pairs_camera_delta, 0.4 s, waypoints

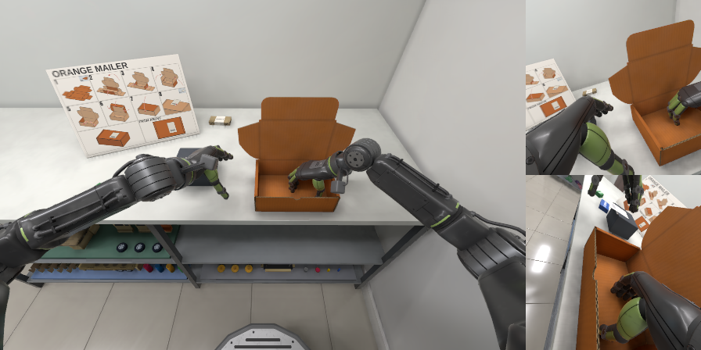R 130 56 659, -1 68 73, -86 -37 34, 61, tips 14 9 125, 21 84 126, 4 84 125, -13 85 122, -28 87 109. L -97 -1 568, 44 44 78, 2 87 -50, 96, tips 15 13 122, 21 -105 124, 4 -107 125, -13 -108 121, -27 -103 103. Base. Head 0 47. Camera 1337, 0 -68 -73

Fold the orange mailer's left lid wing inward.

R: position x=+1 y=+9 z=+7 rotation rx=-0.2 ry=-0.1 rz=-0.1 grip=-15 thumb thumb_x=+3 thumb_y=+5 thumb_z=+0 index index_x=+0 index_y=-1 index_z=+0 middle middle_x=+0 middle_y=+2 middle_z=+1 ring ring_x=+0 ring_y=-1 ring_z=+0 little little_x=+0 little_y=+1 little_z=+0 | L: position x=+0 y=-4 z=+4 rotation rx=+0.0 ry=+0.0 rz=+0.1 thumb thumb_x=+0 thumb_y=+0 thumb_z=+0 index index_x=+0 index_y=-2 index_z=-1 middle middle_x=+0 middle_y=+0 middle_z=+0 ring ring_x=+0 ring_y=+0 ring_z=+0 little little_x=-1 little_y=-3 little_z=-2 | base forward=+0 left=+0 turn_left=+0.0
